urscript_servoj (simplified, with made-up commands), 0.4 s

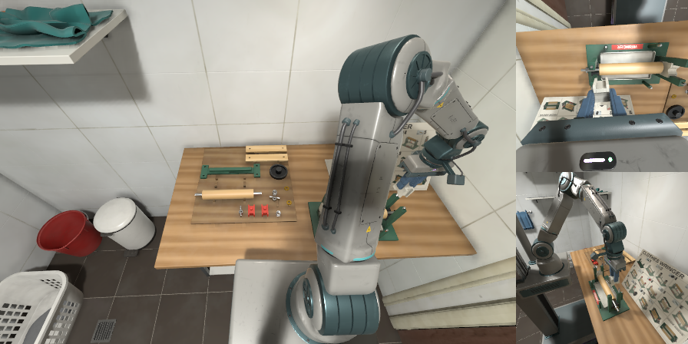R joints -3 35 -62 111 37 57 98, 388 -317 1022, 0 0 -100, -9 100 0, 27. Torso joints 561. Base. Camera -1 152 1566, 62 1 -78, 2 -100 0
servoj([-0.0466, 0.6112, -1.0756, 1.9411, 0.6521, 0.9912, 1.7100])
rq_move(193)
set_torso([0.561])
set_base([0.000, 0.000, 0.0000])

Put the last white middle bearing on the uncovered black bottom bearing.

servoj([0.0392, 0.6575, -1.0474, 1.9197, 0.6933, 0.9823, 1.6940])
rq_move(255)
set_base([0.000, 0.000, 0.0001])
